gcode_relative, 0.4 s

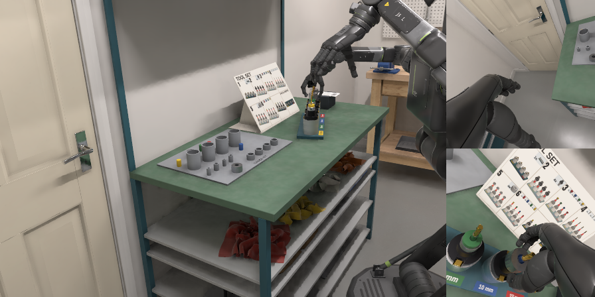R 382 -547 155, 0 0 -100, 97 -26 0, 51, tips 15 14 125, 24 79 125, 6 80 125, -10 41 66, -21 39 59. L 405 290 423, 0 0 -100, -97 -25 0, 96, tips 15 12 123, 21 -106 124, 4 -106 125, -13 -107 122, -28 -104 102. Base. Camera 573 1453 668, 12 -92 -37, -99 -11 -5

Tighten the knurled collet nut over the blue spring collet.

T1 G91 G1 X0.4 Y0.2 Z0.0 A0.0 B0.0 C0.0 S40.3
T1 M100 (thumb) 0.0 5.2 0.0
T1 M100 (index) 0.0 -5.2 0.0
T1 M100 (middle) 0.0 -5.0 0.0
T2 G91 G1 X0.3 Y0.0 Z-0.1
